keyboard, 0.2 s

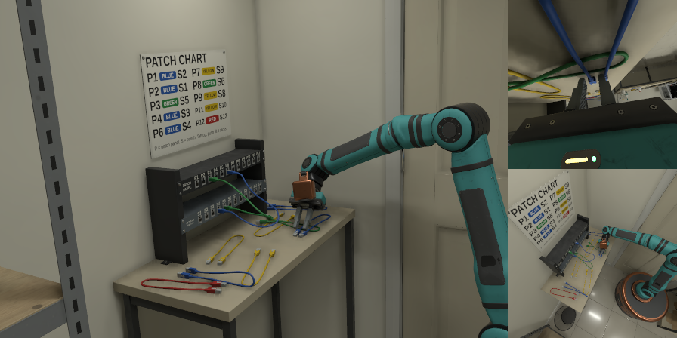R 120 579 1600, -32 70 -64, 89 0 -45, 23. Camera 599, -1 23 97, 100 6 0

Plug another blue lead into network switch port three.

> d4 r5 s3
